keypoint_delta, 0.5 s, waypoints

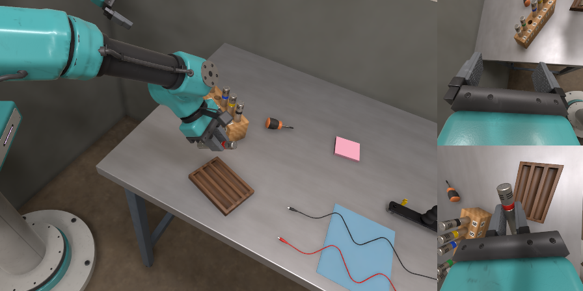R 61 543 475, 61 78 -14, -43 18 -88, 19. L -181 380 791, 85 53 -4, -36 52 -78, 94. Camera 661, 9 76 65, 99 -11 0

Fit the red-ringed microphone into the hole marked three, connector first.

R432506557551423536584416565 L500500500
